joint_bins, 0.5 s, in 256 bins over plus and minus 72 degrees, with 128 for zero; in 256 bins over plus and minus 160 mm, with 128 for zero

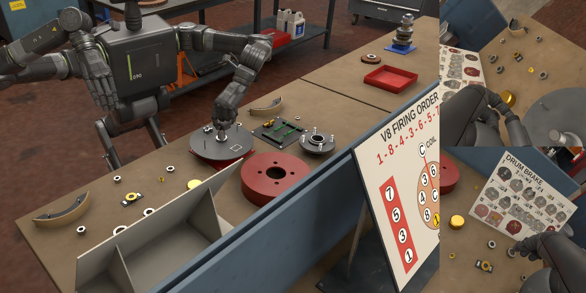R joints 130 64 -81 120 91 -96 57, 418 -260 1113, -1 0 -100, 100 -3 -1, 96, tips 15 -12 123, 21 106 124, 4 106 125, -13 107 122, -28 104 102. L joints 98 30 -75 78 108 -75 -35, 550 63 973, -1 0 -100, -13 99 0, 36, tips 15 -12 124, 15 -80 125, 6 -45 63, -10 -43 56, -22 -42 51. Torso joints 210. Base. Camera 1436 -537 1639, -68 44 -58, 56 83 -3

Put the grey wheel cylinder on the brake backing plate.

128 128 128 128 128 128 128 255 128 128 128 128 128 128 128 128 128 128 128 128 128 128 128 118 130 128 123 124 133 118 54 127 128 128 128 128 128 128 128 128 128 128 128 128 128 128 128 128 128 128
